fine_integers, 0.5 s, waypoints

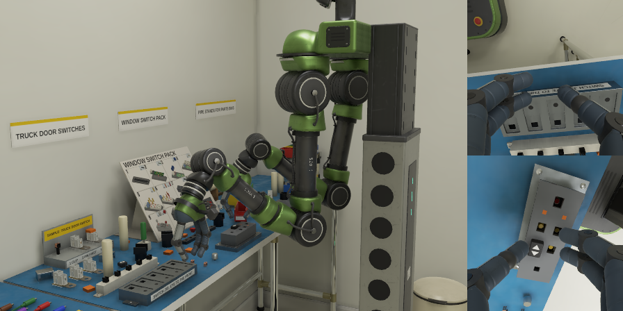R 357 81 87, -4 2 -100, -93 -38 3, 31, tips 0 -26 146, 12 23 146, -12 23 147. L 277 495 96, 0 0 -100, 21 98 0, 26, tips 0 22 146, 12 -21 147, -12 -21 146. Base. Camera -423 1545 545, 47 -87 -16, -88 -48 -1
35696,8051,8700,25982,-17497,-645,3148,0,-2590,14628,1151,2275,14645,-1151,2261,14665,27675,49528,9600,3262,31219,-52,2581,0,2185,14552,1152,-2117,14655,-1151,-2096,14639,0,0,0

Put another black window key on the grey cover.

45863,-9590,11180,19912,-24275,-793,3059,0,-2525,14575,1152,2312,14640,-1152,2298,14660,27652,49494,9620,3261,31219,-20,2636,0,2211,14559,1152,-2153,14665,-1152,-2132,14649,2,11,1
